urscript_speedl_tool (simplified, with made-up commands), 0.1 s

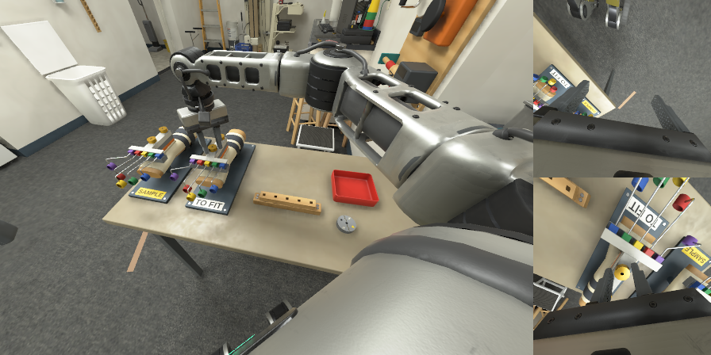R -160 323 424, 0 100 0, -83 0 -55, 32. L -345 184 58, 0 100 0, -86 0 -51, 110. Base. Head -31 47. Camera 1279, 0 73 68, 100 0 0

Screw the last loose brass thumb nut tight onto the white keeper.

right: speedl(in_tool([0.000, 0.000, 0.000, 0.00, 0.00, -0.03]), a=5)
right: rq_move(231)
left: speedl(in_tool([0.000, 0.000, 0.000, 0.00, 0.00, 0.00]), a=5)
left: rq_move(0)
set_base([0.000, 0.000, 0.00])
set_head([0.00, 0.00])
